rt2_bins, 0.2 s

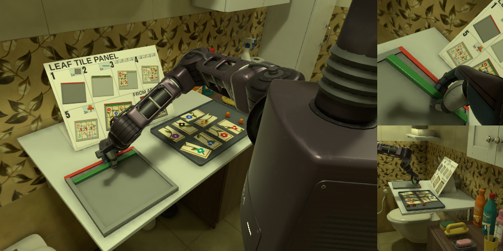R 462 -341 25, 1 -1 -100, 73 -68 1, 17, tips 12 24 104, 19 54 105, 6 53 104, -9 36 47, -18 35 43. Base. Camera 209 248 577, 2 -83 -55, -100 -6 5

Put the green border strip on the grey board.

0 131 132 131 119 118 127 190 129 127 128 128 128 128 128 128 128 128 128 128 128 128 128 128 128 128
